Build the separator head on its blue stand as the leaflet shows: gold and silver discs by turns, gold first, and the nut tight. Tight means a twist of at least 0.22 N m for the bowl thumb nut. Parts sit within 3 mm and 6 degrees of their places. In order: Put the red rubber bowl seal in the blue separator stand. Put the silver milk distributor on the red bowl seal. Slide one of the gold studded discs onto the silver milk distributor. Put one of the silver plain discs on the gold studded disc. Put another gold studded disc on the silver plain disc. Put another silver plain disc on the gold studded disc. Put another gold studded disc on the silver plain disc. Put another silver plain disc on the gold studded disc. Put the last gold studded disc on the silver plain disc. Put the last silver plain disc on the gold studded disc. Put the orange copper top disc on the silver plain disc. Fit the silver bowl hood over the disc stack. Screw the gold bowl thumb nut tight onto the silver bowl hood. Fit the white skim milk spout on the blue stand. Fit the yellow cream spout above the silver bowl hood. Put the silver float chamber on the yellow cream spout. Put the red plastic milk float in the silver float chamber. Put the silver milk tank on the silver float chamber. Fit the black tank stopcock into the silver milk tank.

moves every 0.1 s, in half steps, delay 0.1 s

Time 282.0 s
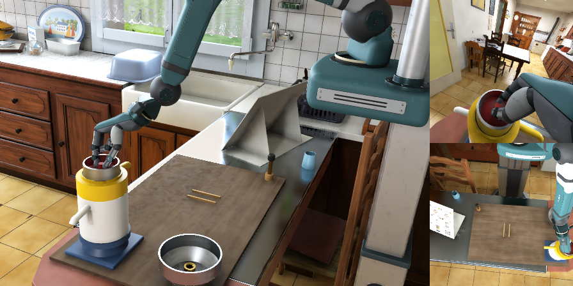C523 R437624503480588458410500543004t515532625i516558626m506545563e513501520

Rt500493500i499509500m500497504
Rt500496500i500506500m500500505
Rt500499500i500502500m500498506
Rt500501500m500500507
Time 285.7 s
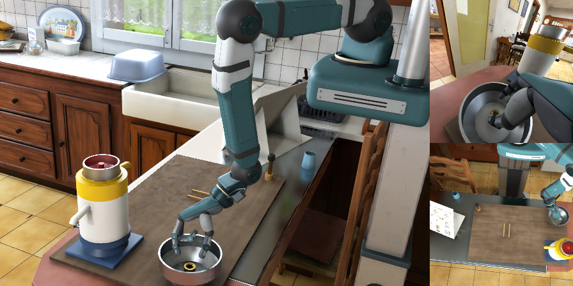C523 R493668476494588454401500513026t515519624i515575625m507544574e514535494

R501554502
R500542500
R500524500
hold
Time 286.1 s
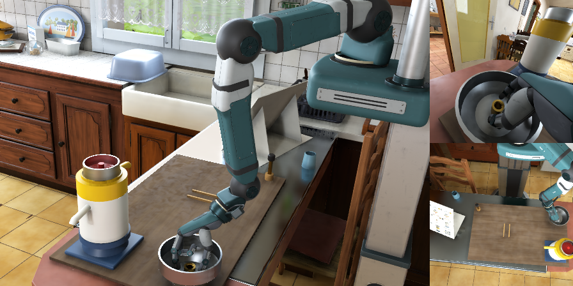C523 R493678475494588453401500513026t515519624i515575625m507544574e514545494

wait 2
Rt500505500i500495500
hold
Rt500505500
Rt500504500i500495500
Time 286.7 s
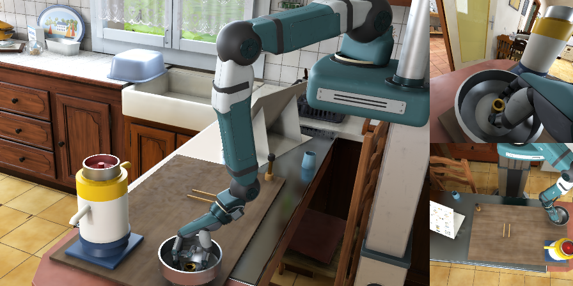C523 R493679476494588453401500513021t515522624i515572625m507544574e515547494

Rt500504500i500495500
hold
Rt500504500i500495500
Rt500504500i500495500
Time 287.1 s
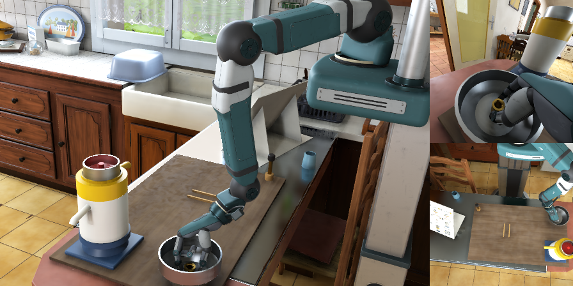C523 R493679476494588453401500513014t515526624i515567625m507544574e515547494

Rt500499500i500495500
Rt500504499i500496499
Rt501511497i502490497m500500498
Rt502519495i503484494m500500497
Ri503484494
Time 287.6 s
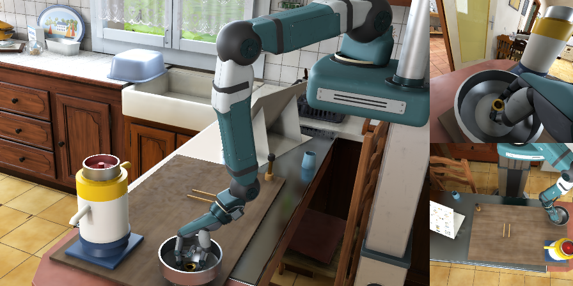C523 R493679476494588454401500513012t515527624i515564625m507544573e515546494

Rt502519495i502483494m500500497
Rm500500497
Rm500500497
Rm500500497
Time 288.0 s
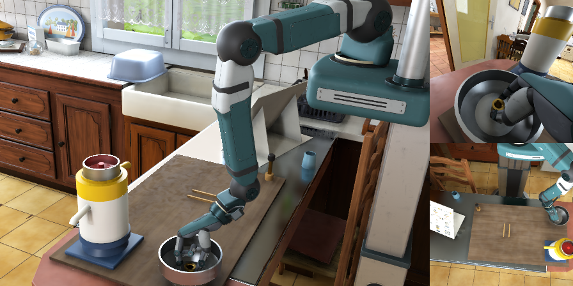C523 R494679476494588454401500513010t515528624i515563625m507544570e515547494

hold
Rm500500497
hold
Rm500500497
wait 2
R501492502m500501499
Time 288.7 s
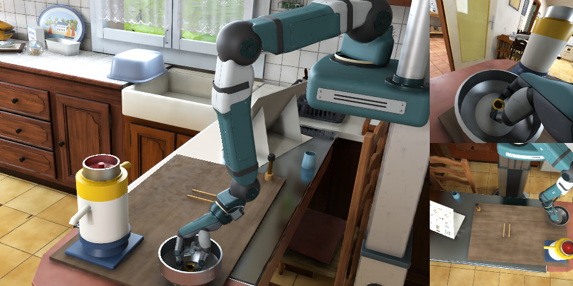C523 R494679476494588454401500513010t515528624i515563625m507544564e515547494

R499480503
R496464501
R494450502
R491434505500502500500
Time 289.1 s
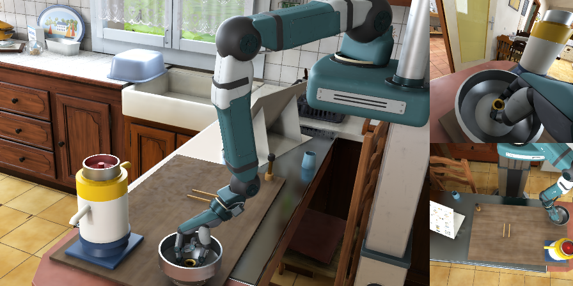C523 R493675476494588454401500513011t515528624i515563625m507545563e514543494

R485424507500504500500
R480418509500504500500
R477418512500506500500
R473420513500506500500
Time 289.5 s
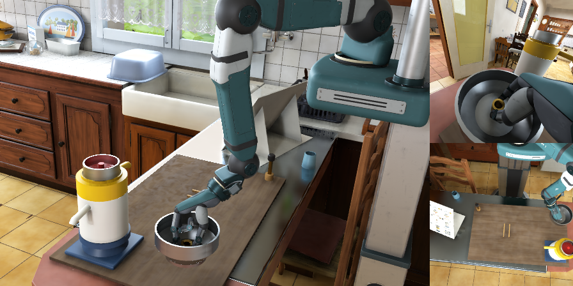C523 R490661477493588454401500515011t515528624i515563625m507545563e513528496

R469422514500506500500
R465424516500506500500
R462426519500508500500
R460428519500508500500
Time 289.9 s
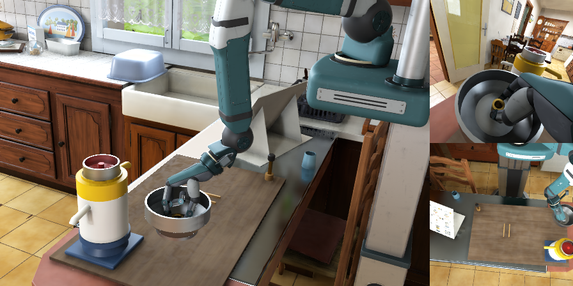C523 R483643481490588454402500520011t515528624i515563625m507545563e515508502

R458428520500508500500
R456428521500508500500
R454430521500508500500
R451432525500508500500
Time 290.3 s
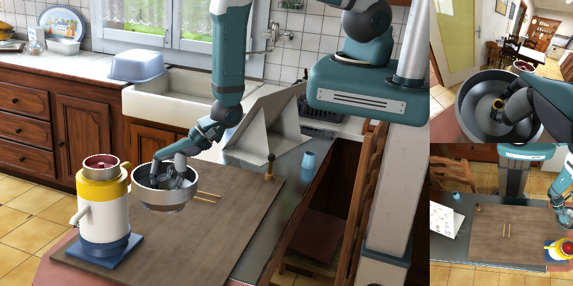C523 R476630484488588455403500525011t515528624i515563625m507545563e517498506

R449436525500508500500
R444440527500508500500
R440446530500508500500
R435454534500510500500
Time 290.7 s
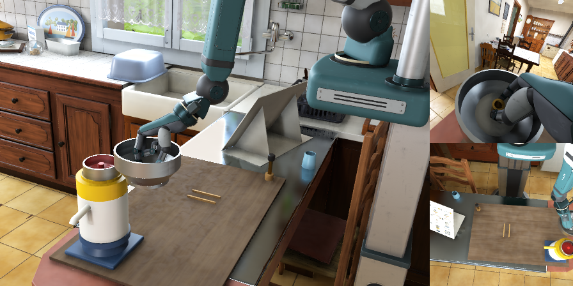C523 R465617489486588455405500531011t515528624i515563625m507545563e522487512

R430464536500510500500
R428478536500510500500
R426490537501510502500
R430504536501508502500
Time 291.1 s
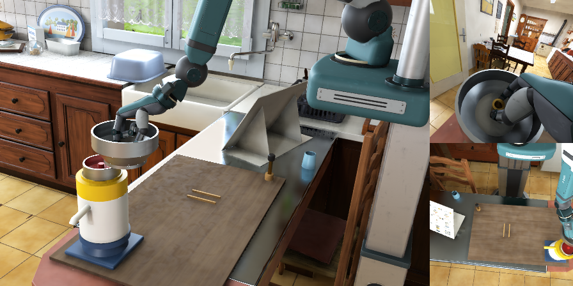C523 R451610495483588456407500537011t515528624i515563625m507545563e522484517

R439514533501508502500
R454516526
R470514518500504500500
R485506511
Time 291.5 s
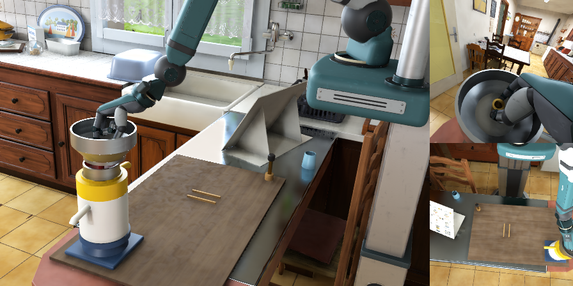C523 R438613502480588457409500542011t515528624i515563625m507545563e518491520

hold
hold
hold
R501510502502500499500
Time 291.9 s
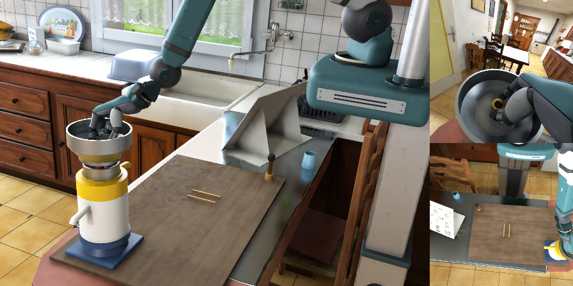C523 R436613503480588458410500543011t515528624i515563625m507545563e517492521

R500520500502498499500
R502524499502498499500
R502518499
R503510501
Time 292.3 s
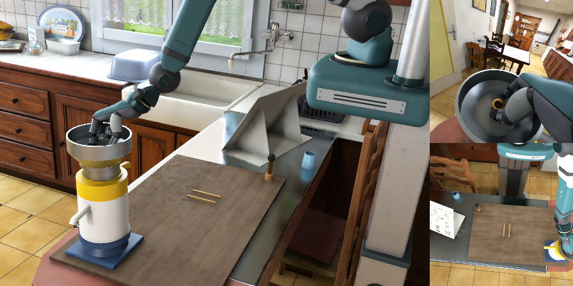C523 R436617503481589458409500542011t515528624i515563625m507545563e516494520

hold
hold
R500498500t501519494
R500500500t500514496i502487496
Rt500505499i501496499
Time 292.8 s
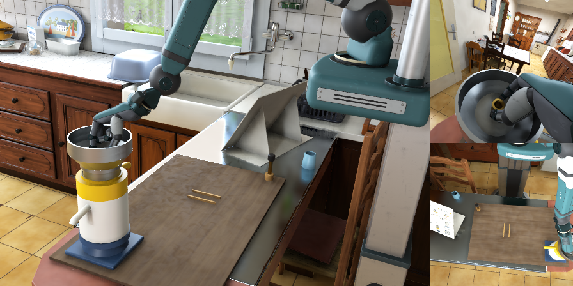C523 R437618503481589458409500542011t515528624i515563625m507545563e515495520

Rt500499500i500501500
Rt500497500i500503500
Rt500495500i500505500
Rt500493500i500507500m500499505
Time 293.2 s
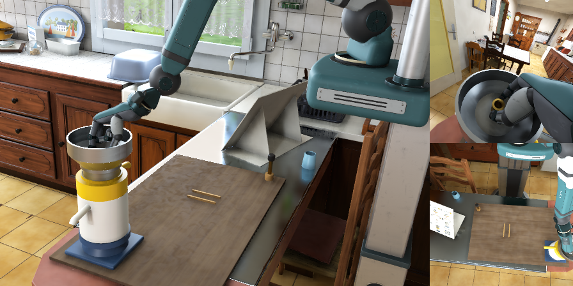C523 R436618503481589458409500542015t515526624i515566625m507545563e515495520

Rt500495500m500498507
Rt500498500m499498508
Ri500501500m499500506
Rm499501504
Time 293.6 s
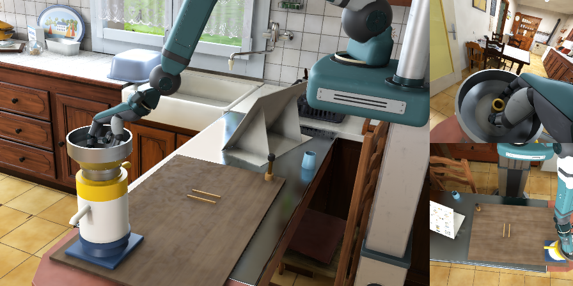C523 R436618503481589458409500542022t515521624i515572625m506543570e515495520

Rm500500502
Rm500500502
hold
R500496500t500494500i500506500
R500480500t500493500i500507500
R500460500
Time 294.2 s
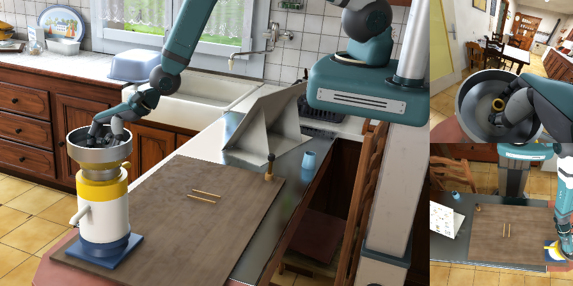C523 R436618503481589458409500542023t515520624i515574625m506543574e515495520

R500432500
R503414503
R518416515499502498500
R535438530499504498500
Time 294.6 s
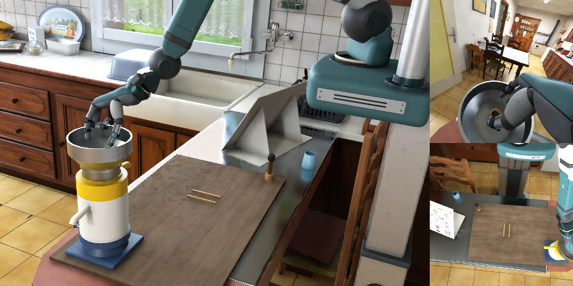C523 R436605503480589458409500542032t515514624i515579625m506543574e521486521

R559468550499508498500
R574494566500510500500
R583514574503510497500
R583524574505510496500
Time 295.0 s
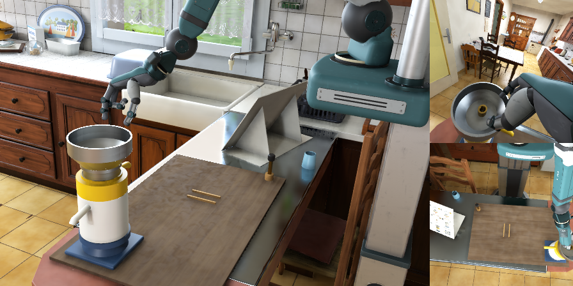C523 R447597512479589460412500547032t515514624i515579625m506543574e528476525

R583530574507508496500
R583534574507508496500
R581536574509508495500
R581538574508510493500
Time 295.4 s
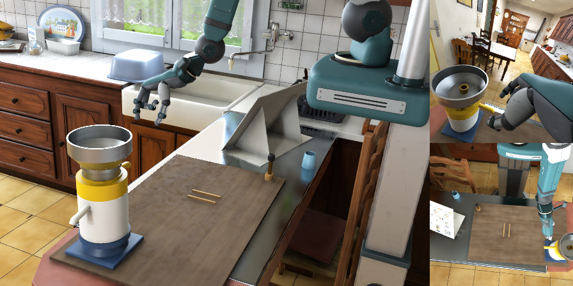C523 R464603527478591465415500552032t515514624i515579625m506543574e531473532

R581536574508510493500
R581536574506512494500
R583538574507514496500
R583538574509514495500
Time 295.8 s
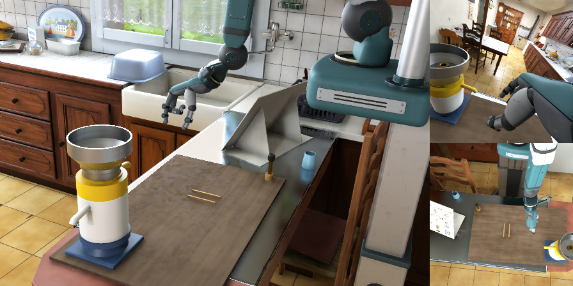C523 R481610542480594471419500558032t515514624i515579625m506543574e530475541

R582538576508514493500
R582538576508518493500
R584538576506518494500
R584536576506520494500
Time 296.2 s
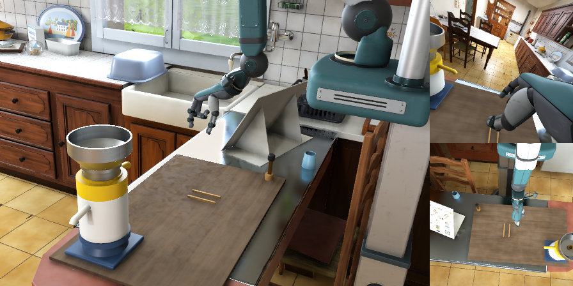C523 R497618556480596478425500567032t515514624i515579625m506543574e528481553

R582536576506520494500
R582538576506522494500
R584542576506522492500
R583542574506524492500
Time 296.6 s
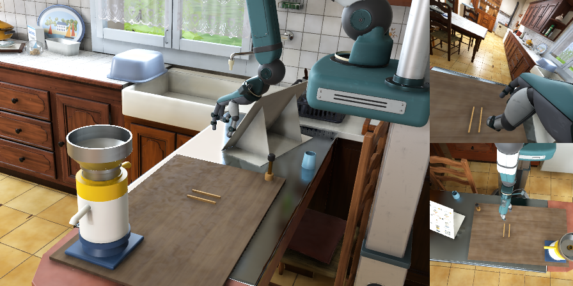C523 R514626571482597485436500577032t515514624i515579625m506543574e530489569

R581544574506524492500
R581546574506524492500
R581548574506524492500
R581550572506524492500
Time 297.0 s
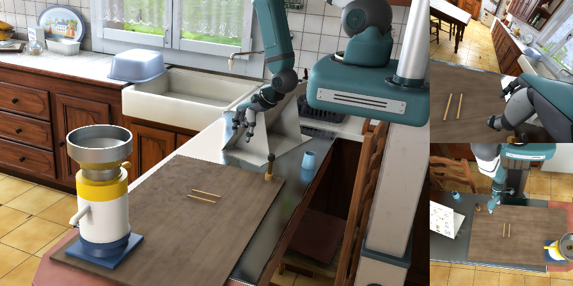C523 R530635586485598491450500586032t515514624i515579625m506543574e538499586

R580552570506524492500
R579554569504524492500
R577556567503526495500
R571556561501526497500
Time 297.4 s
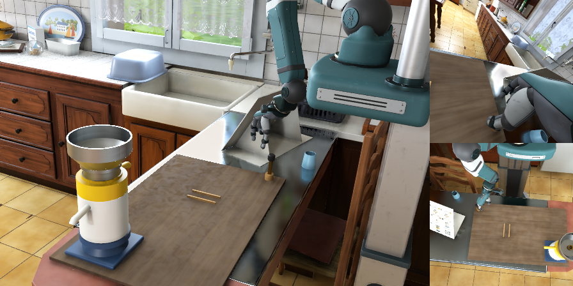C523 R546646600489599496465500594032t515514624i515579625m506543574e551510601

R558546548499522498500
R541532535500516500500
R523516518502508499500
R511504507
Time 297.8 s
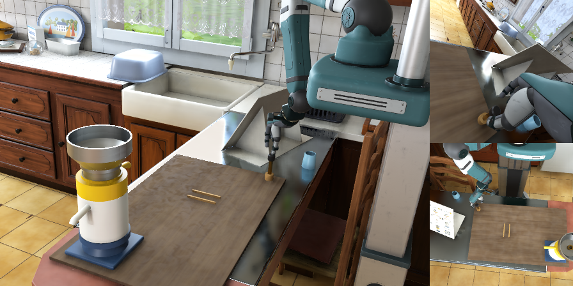C523 R557655610489599497480500598032t515514624i515579625m506543574e563519608

hold
hold
R500514500t500506500i500495500
R500528500
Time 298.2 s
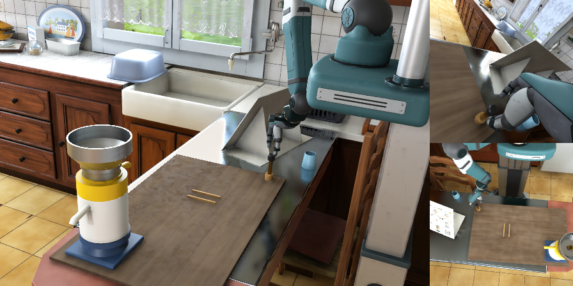C523 R558656611490599498481500598032t515514624i515579625m506543574e564520609

R500536500t500506500i500495500
R500532500t500505500i500495500
R500520500t500504500i500495500
Rt500504500i500495500
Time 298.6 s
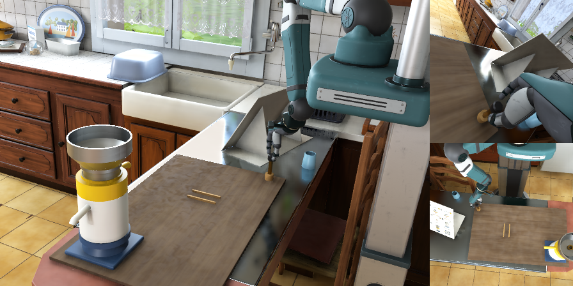C523 R558662611490599498481500598023t515520625i515574625m506543574e564526610

Rt500504500i500495500
Rt500504500i500495500
Rt500505500i500495500
Rt500505500i500495500
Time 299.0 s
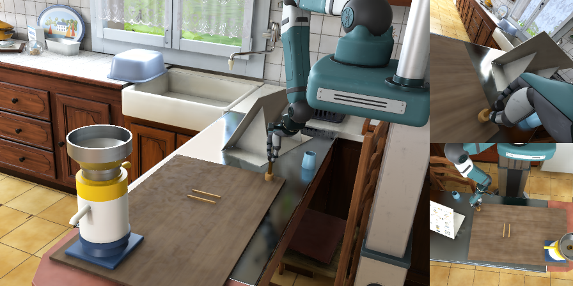C523 R558663611490599498481500598016t515525625i515568625m506543574e564527610

Rt500505500i500495500
Rt500502499i500498499
Rt500506498i501493498m500500499
Rt501511496i502489496m500500497
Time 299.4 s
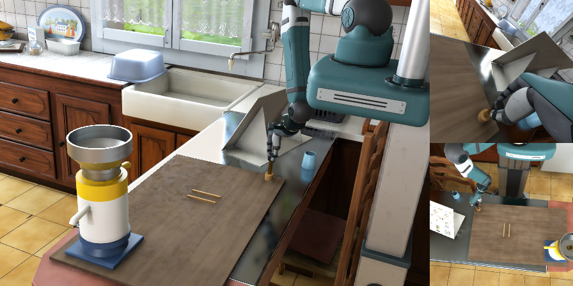C523 R558663611490599498481500598011t515528625i515566626m506543574e564527610

Rt501513496i502487496
Rm500500497
Rm500500497
Rm500500497
Rm500500497
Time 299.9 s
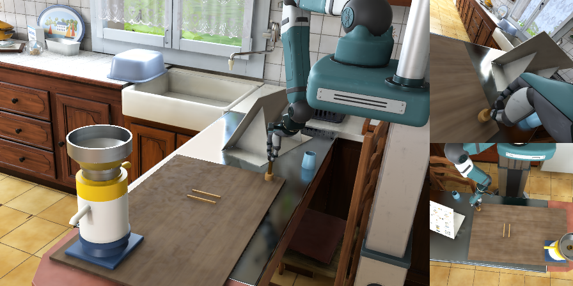C523 R558663611490599498481500598010t515529624i516564625m506543570e564527610

hold
Rm500500497
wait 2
R500490500m500500497
R500478500
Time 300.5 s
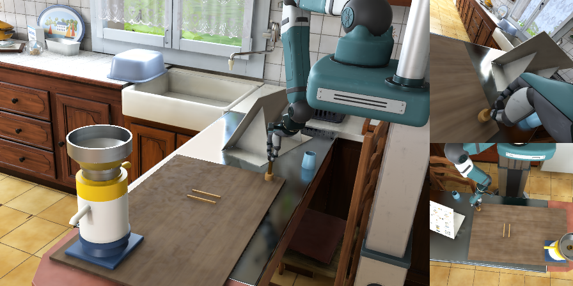C523 R558663611490599498481500598010t515529624i516564625m506544566e564527610

R500464500
R495452497500498500500m500501499
R472442492500492500500
R448436483500484500500
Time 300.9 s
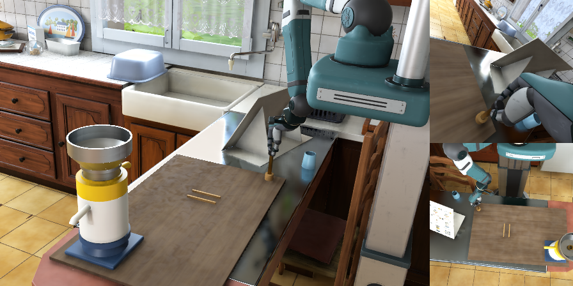C523 R557655611490599498480500598010t515529624i516564625m506544563e562517608

R431432474500476500500
R425430466500474500500
R423430458500472500500
R421432452498472501500
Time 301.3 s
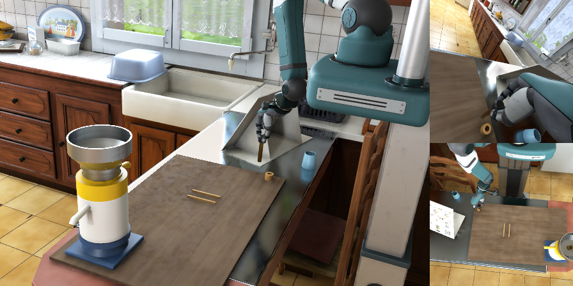C523 R546643606490599497466499594010t515529624i516564625m506544563e554505601

R421434446498470501500
R422436442500470500500
R422440437500470500500
R423444433498470501500
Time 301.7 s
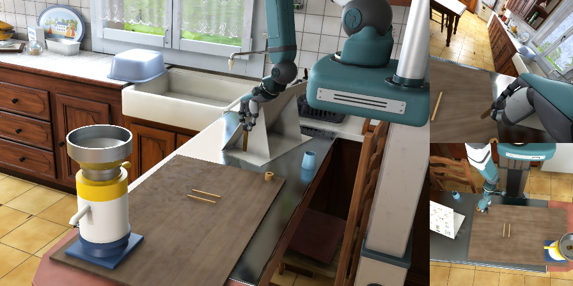C523 R529628594492600495445500584010t515529624i516564625m506544563e543487582

R424446428498470501500
R423446426500468500500
R425448426500468500500
R426448423498470501500
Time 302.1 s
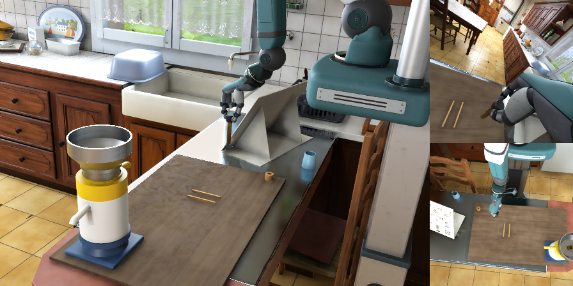C523 R514616581493600493428500570010t515529624i516564625m506544563e540475565

R426450423498470501500
R424448424499470503500
R426450423498472501500
R426448423498474501500
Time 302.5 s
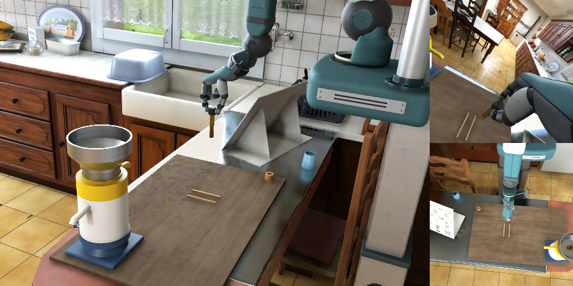C523 R502608568495600492417500556010t515529624i516564625m506544563e542468554

R426448423498474501500
R426448423499474503500
R426450421498476501500
R426450421498478501500
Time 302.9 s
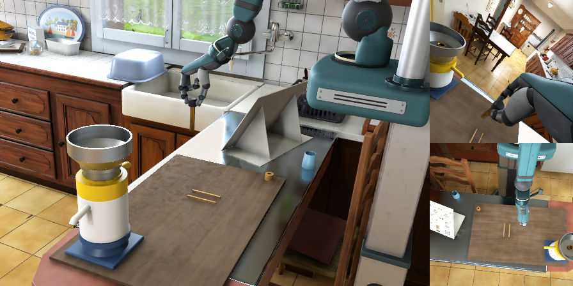C523 R488597553496600491408500540010t515529624i516564625m506544563e546462542

R426450421498478501500
R426452423500480500500
R426456421500480500500
R423462420498482501500
